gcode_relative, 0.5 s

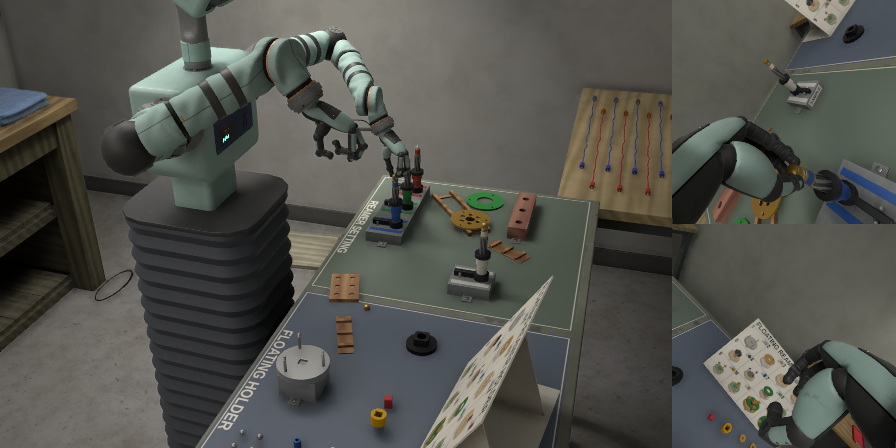R 454 -332 1393, 0 0 -100, 100 0 0, 14, tips 14 21 91, 14 58 92, 5 36 62. L 377 274 1080, -1 1 -100, -93 36 1, 6, tips 12 -30 105, 20 -49 106, 5 -47 105. Base. Camera 888 -1474 1952, -32 81 -49, 94 35 -3

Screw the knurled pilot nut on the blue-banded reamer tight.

T1 G91 G1 X0.9 Y-0.8 Z-0.3 A0.0 B0.0 C0.0 S14.5
T2 G91 G1 X2.3 Y-0.6 Z0.7 A0.3 B-0.2 C-50.9 S0.0
